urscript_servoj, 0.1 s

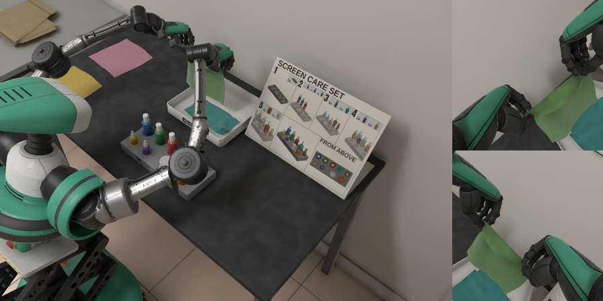R joints 133 39 -76 74 79 -71 27, 733 -167 228, 22 11 -97, 95 19 24, 0, tips 15 42 122, 21 56 125, 4 56 124, -13 52 122, -28 54 109. L joints 135 13 -83 57 79 -65 34, 754 -13 219, 21 -15 -97, -94 26 -24, 0, tips 16 -42 123, 21 -56 125, 4 -55 125, -13 -51 122, -27 -53 109. Torso joints 61. Base. Camera -159 -912 1124, 52 41 -75, 62 -78 1
servoj([2.3162, 0.6763, -1.3303, 1.2958, 1.3721, -1.2409, 0.4749]) # right
rq_move(255) # right
set_thumb([0.015, 0.042, 0.122]) # right
set_index([0.021, 0.056, 0.125]) # right
set_middle([0.004, 0.056, 0.124]) # right
set_ring([-0.013, 0.052, 0.122]) # right
set_little([-0.028, 0.054, 0.109]) # right
servoj([2.3624, 0.2312, -1.4413, 0.9928, 1.3782, -1.1430, 0.5882]) # left
rq_move(255) # left
set_thumb([0.016, -0.042, 0.123]) # left
set_index([0.021, -0.056, 0.125]) # left
set_middle([0.004, -0.055, 0.125]) # left
set_ring([-0.013, -0.051, 0.122]) # left
set_little([-0.027, -0.053, 0.109]) # left
set_torso([0.061])
set_base([0.000, 0.000, 0.0000])

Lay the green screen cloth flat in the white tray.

servoj([2.3158, 0.7423, -1.3643, 1.3337, 1.3901, -1.1894, 0.4504]) # right
set_thumb([0.016, 0.047, 0.121]) # right
set_index([0.021, 0.052, 0.123]) # right
set_middle([0.004, 0.054, 0.124]) # right
set_little([-0.028, 0.055, 0.109]) # right
servoj([2.3479, 0.1994, -1.4585, 1.0074, 1.3306, -1.1048, 0.6470]) # left
set_thumb([0.016, -0.048, 0.121]) # left
set_index([0.021, -0.052, 0.124]) # left
set_middle([0.004, -0.055, 0.124]) # left
set_little([-0.027, -0.054, 0.109]) # left
set_torso([0.060])
